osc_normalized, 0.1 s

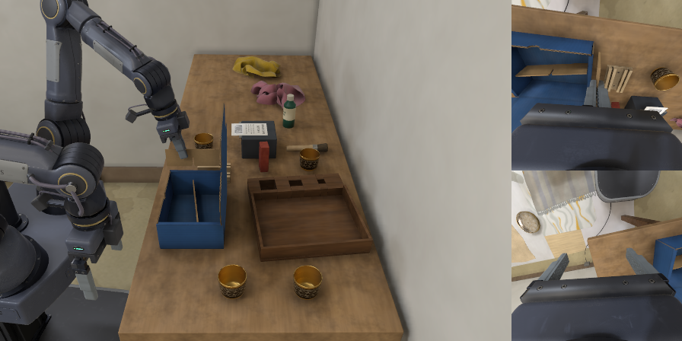R 367 -253 151, 0 0 -100, 0 100 0, 110. L 406 180 130, 26 5 -97, -15 99 1, 2. Base. Camera 698 -771 772, -8 81 -58, 99 11 2

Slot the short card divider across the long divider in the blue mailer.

[0.000, 0.000, 0.000, 0.000, 0.000, 0.000, -1.00, 0.019, -0.132, 0.015, 0.002, 0.000, 0.036, 0.99, 0.000, 0.000, 0.000]
